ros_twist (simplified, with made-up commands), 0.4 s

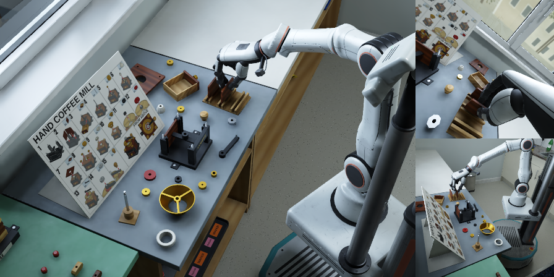R 633 34 79, 15 6 -99, 91 38 16, 8, tips 22 52 177, 34 81 179, 9 82 178, -14 57 93, -30 55 84. Base. Camera -440 980 1389, 52 -42 -74, -63 -78 -1

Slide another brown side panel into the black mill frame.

twist: {linear: {x: 0.000, y: 0.000, z: 0.000}, angular: {x: 0.00, y: 0.00, z: 0.00}}
gripper: {position: 0.000}
thumb: {thumb_x: 0.000, thumb_y: 0.010, thumb_z: -0.006}
index: {index_x: -0.001, index_y: -0.009, index_z: -0.003}
middle: {middle_x: 0.000, middle_y: -0.006, middle_z: -0.004}
ring: {ring_x: 0.000, ring_y: 0.000, ring_z: 0.000}
little: {little_x: 0.000, little_y: 0.000, little_z: 0.000}
cmd_vel: {linear: {x: 0.000, y: 0.000}, angular: {z: 0.000}}
